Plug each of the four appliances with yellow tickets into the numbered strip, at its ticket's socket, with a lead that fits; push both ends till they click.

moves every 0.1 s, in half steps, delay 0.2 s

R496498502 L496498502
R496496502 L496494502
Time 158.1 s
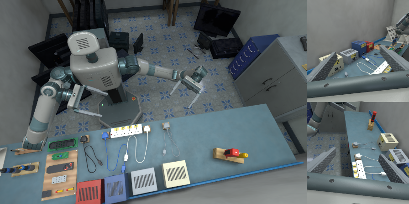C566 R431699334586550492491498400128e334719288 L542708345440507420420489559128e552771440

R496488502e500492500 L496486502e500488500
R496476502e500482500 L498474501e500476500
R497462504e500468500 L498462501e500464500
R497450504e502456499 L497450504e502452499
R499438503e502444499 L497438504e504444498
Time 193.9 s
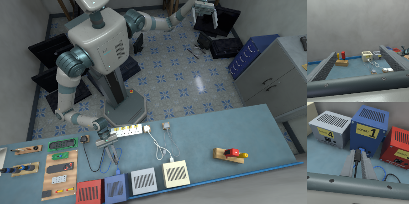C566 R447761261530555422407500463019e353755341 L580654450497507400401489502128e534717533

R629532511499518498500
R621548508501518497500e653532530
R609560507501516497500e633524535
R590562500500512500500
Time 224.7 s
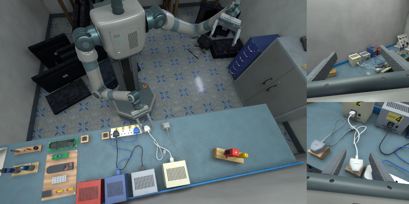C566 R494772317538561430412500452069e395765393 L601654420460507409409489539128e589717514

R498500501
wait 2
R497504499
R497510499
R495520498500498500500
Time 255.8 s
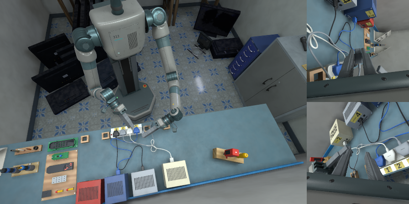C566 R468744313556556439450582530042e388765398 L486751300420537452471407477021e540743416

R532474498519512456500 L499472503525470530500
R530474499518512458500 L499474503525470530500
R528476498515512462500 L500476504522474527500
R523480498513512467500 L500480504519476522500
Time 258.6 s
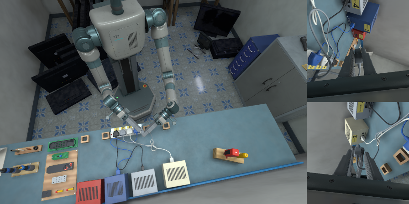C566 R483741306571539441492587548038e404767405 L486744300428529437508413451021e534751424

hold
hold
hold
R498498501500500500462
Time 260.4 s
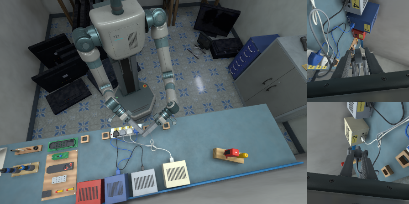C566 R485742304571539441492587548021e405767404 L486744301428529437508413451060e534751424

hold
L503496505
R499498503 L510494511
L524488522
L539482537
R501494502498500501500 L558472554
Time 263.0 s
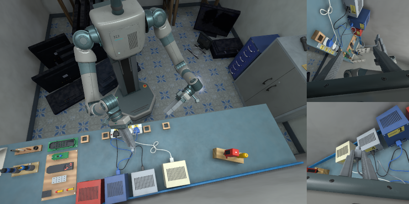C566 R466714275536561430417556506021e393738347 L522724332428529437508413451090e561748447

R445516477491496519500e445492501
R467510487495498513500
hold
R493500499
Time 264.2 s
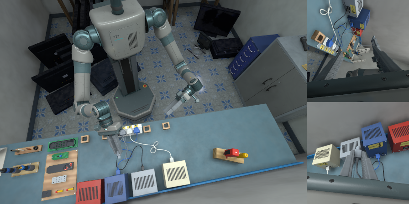C566 R454720270529561426410543500021e379737349 L522724332428529437508413451090e561748447

R422582475493496519500e422514545
R414592472492494521500e416510548
R411596471492494521500e416506548
R410598469492496521500e421502548
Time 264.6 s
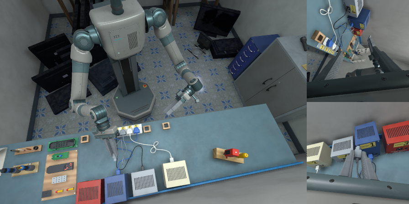C566 R444731266525562425407535498021e367738355 L522724332428529437508413451090e561748447

R408598468492496521500e428498545
R408598468493496523500e435496541
R409598470493496523500e441494539
R409598470493496523500e448494535
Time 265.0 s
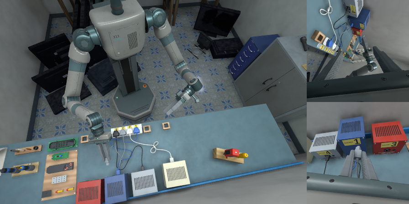C566 R429747260520561423403524494021e354739363 L522724332428529437508413451090e561748447

R409598470492496521500e455494532
R413594470492496521500e464496528
R418590470494496520500e473496522
R430578469495496518500e485498511
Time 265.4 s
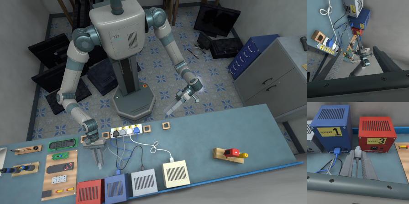C566 R415763255514560421401511491021e346737368 L522724332428529437508413451090e561748447

R446564465495496513500
R467544458
R484530452498500505500
R497518455
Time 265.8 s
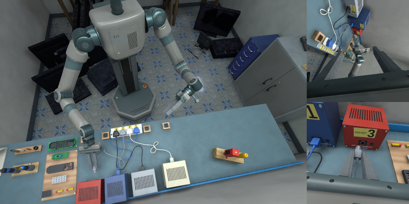C566 R404776249510559420401502488021e344737370 L522724332428529437508413451090e561748447

R504510465
R504504480
hold
hold
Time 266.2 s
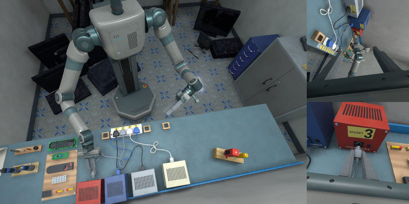C566 R403780242509559420401500489021e347737365 L522724332428529437508413451090e561748447

hold
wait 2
R500496500
R501496497
R499496494
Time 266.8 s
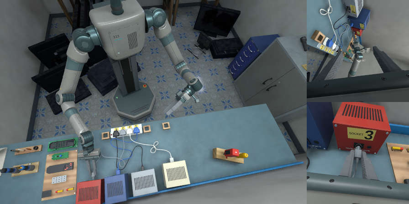C566 R403780241509559420401500489021e348737365 L522724332428529437508413451090e561748447

R500496491
R502496490
R502496490
R503496488
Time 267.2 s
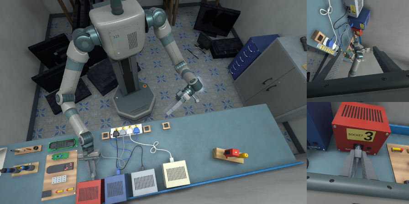C566 R403780240509559420401500489021e348736364 L522724332428529437508413451090e561748447

R503498483498498501500
R502498481
R501500484
R501500488500500500500
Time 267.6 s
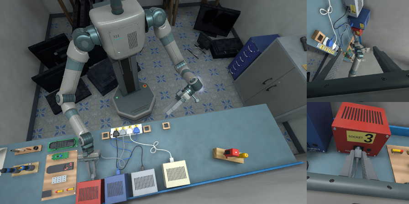C566 R403779238509559419401500488021e350736363 L522724332428529437508413451090e561748447

R502500486
R501500484
R501500484
R501500479
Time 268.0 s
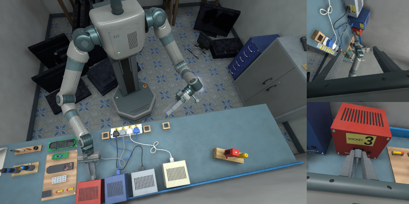C566 R403779236509559420401500488021e350736362 L522724332428529437508413451090e561748446

R502500475
hold
hold
hold
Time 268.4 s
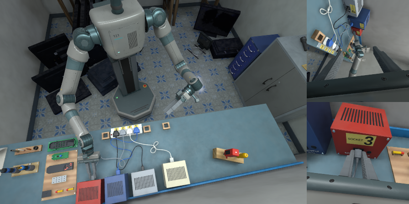C566 R403780236509560420401500488021e351735361 L522724333428529437508413451090e561748446

hold
hold
hold
R504498485e513508500
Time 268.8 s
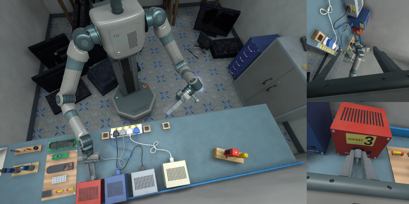C566 R403780236509560421401499488021e351735360 L522724333428529437508413451090e561748446

R503500492497500499500
R502500499
R500500504499500498515
R501500506
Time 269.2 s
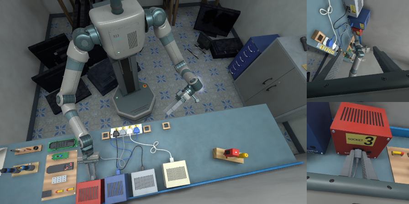C566 R403780236509560421401499488021e351735361 L522724332428529437508413451090e561748446

hold
hold
hold
hold
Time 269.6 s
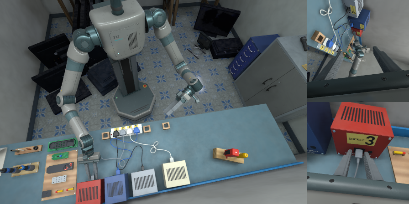C566 R404780236509560421401500488036e350735361 L522724332428529437508413451090e561748447

hold
hold
hold
hold
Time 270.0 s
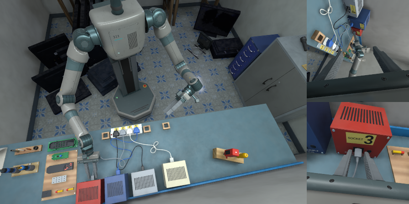C566 R403780236509560421401500488036e350735362 L522724332428529437508413451090e561748447

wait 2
R500490504
R498482510500500500540
R498466519500500500540
R496450529500500500540
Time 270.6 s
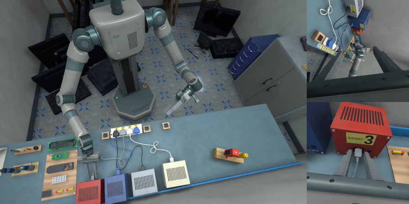C566 R403779237509560420401500488062e350735362 L522724332428529437508413451090e561748447

R497430537500500500515e468484508
R494416540
R496416539
R495424536
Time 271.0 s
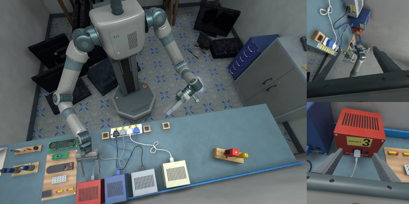C566 R402768242509560421401500488090e344733363 L522724332428529437508413451090e561748447

R497444528
R498460519
R499478512
hold
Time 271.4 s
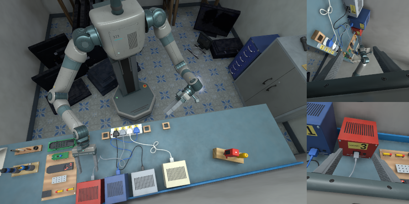C566 R401760246509560421401500488090e339729363 L522724332428529437508413451090e561748447

hold
hold
hold
hold
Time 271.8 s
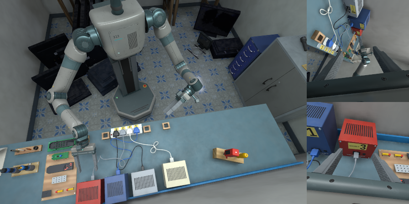C566 R401759247509560421401500488090e339728363 L522724332428529437508413451090e561748447

hold
hold
hold
hold
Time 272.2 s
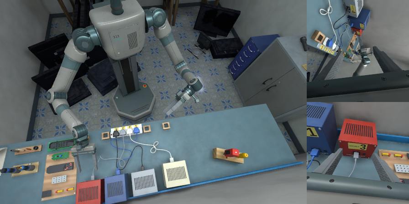C566 R401759247509560421401500488090e339728363 L522724332428529437508413451090e561748447

hold
hold
hold
hold
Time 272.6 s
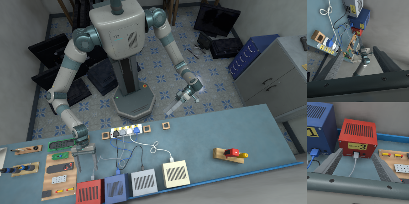C566 R401759247509560421401500488090e339728363 L522724332428529437508413451090e561748447

done
